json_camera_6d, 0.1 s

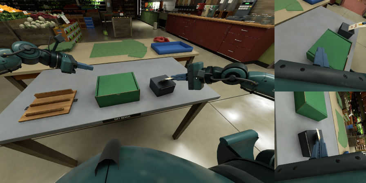R 186 -70 464, -66 -5 75, -18 -96 -22, 0. L -242 -123 473, 66 4 75, 62 54 -57, 0. Base. Head -13 43. Camera 415, 0 -73 -68
{"right": {"position": [0.186, -0.070, 0.464], "rotation": [-0.733, 0.286, -0.618, -0.184, -0.957, -0.224], "gripper": 0.000}, "left": {"position": [-0.242, -0.123, 0.473], "rotation": [0.426, -0.843, -0.328, 0.622, 0.536, -0.571], "gripper": 0.000}, "base": [0.000, 0.000, 0.000], "head": [-0.223, 0.755]}

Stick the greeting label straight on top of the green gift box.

{"right": {"position": [0.154, -0.088, 0.453], "rotation": [-0.745, 0.281, -0.605, -0.179, -0.958, -0.225], "gripper": 0.004}, "left": {"position": [-0.243, -0.123, 0.473], "rotation": [0.426, -0.843, -0.327, 0.622, 0.536, -0.571], "gripper": 0.000}, "base": [0.000, 0.000, 0.000], "head": [-0.223, 0.754]}
